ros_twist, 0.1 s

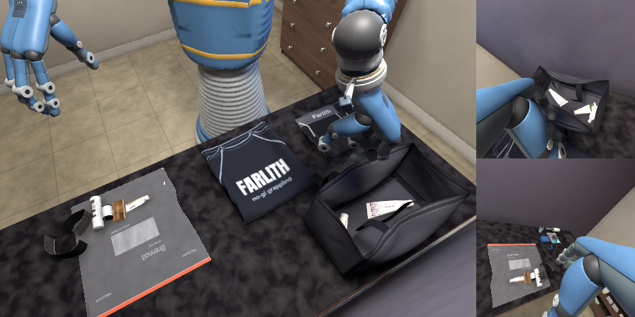R 787 -123 406, 0 0 -100, 100 0 0, 154, tips 26 -17 196, 37 167 199, 7 168 200, -22 168 194. L 734 604 273, 7 -31 -95, 15 -94 32, 16, tips 29 -45 176, 31 -104 179, 11 -70 120, -18 -65 106. Camera 1179 503 854, -52 -22 -83, -31 95 -6

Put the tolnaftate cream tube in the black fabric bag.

right_twist: {linear: {x: 0.000, y: 0.000, z: 0.000}, angular: {x: 0.00, y: 0.00, z: 0.00}}
right_gripper: {position: 0.154}
right_thumb: {thumb_x: 0.000, thumb_y: 0.000, thumb_z: 0.000}
right_index: {index_x: 0.000, index_y: 0.000, index_z: 0.000}
right_middle: {middle_x: 0.000, middle_y: 0.000, middle_z: 0.000}
right_ring: {ring_x: 0.000, ring_y: 0.000, ring_z: 0.000}
left_twist: {linear: {x: -0.038, y: -0.041, z: 0.012}, angular: {x: 0.00, y: 0.00, z: 0.00}}
left_gripper: {position: 0.016}
left_thumb: {thumb_x: 0.000, thumb_y: 0.000, thumb_z: 0.000}
left_index: {index_x: 0.000, index_y: 0.000, index_z: 0.000}
left_middle: {middle_x: 0.000, middle_y: 0.000, middle_z: 0.000}
left_ring: {ring_x: 0.000, ring_y: 0.000, ring_z: 0.000}
